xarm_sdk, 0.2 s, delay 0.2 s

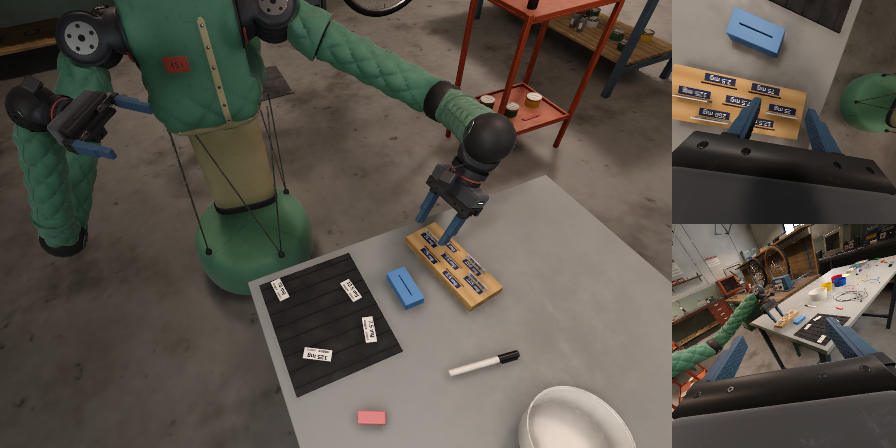R 576 -100 274, 54 84 -7, 83 -55 -12, 110. L 798 429 58, 12 -44 -89, -96 -26 0, 62. Camera 1269 131 691, -64 13 -75, 26 96 -5
right.set_servo_cartesian([576.4, -99.9, 274.2, -121.9, -82.1, -1.2])
right.set_gripper_position(850)
left.set_servo_cartesian([798.3, 428.9, 57.9, 179.9, -27.2, -74.6])
left.set_gripper_position(479)

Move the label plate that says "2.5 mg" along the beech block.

right.set_servo_cartesian([576.5, -99.8, 274.3, -121.5, -82.1, -1.6])
left.set_servo_cartesian([796.3, 430.7, 37.6, 180.1, -26.8, -74.2])
